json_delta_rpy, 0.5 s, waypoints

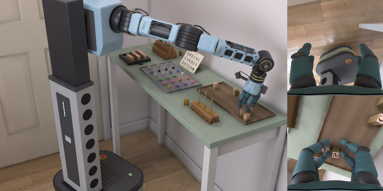R 285 -696 862, -1 21 -98, 100 5 0, 24, tips 19 -20 131, 19 20 131, -19 20 131, -19 -20 131. L 145 377 465, 0 0 -100, 87 -49 0, 112, tips 19 66 131, 19 -66 131, -19 -66 131, -19 66 131. Base. Camera -977 -1303 1626, 64 61 -47, 69 -73 -1

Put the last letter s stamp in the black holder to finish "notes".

{"right": {"position": {"x": 0.1, "y": 0.0, "z": 0.1}, "grip": 0.02, "thumb": {"thumb_x": 0.0, "thumb_y": 11.4, "thumb_z": -3.5}, "index": {"index_x": 0.0, "index_y": -16.5, "index_z": -5.5}, "middle": {"middle_x": 0.0, "middle_y": -16.8, "middle_z": -5.4}, "ring": {"ring_x": 0.0, "ring_y": 15.5, "ring_z": -4.4}}, "left": {"position": {"x": -0.1, "y": 0.0, "z": -0.1}, "rotation": {"roll": -0.1, "pitch": 0.0, "yaw": 0.0}}, "base": {"forward": 0.0, "left": -0.1, "turn_left": 0.0}}
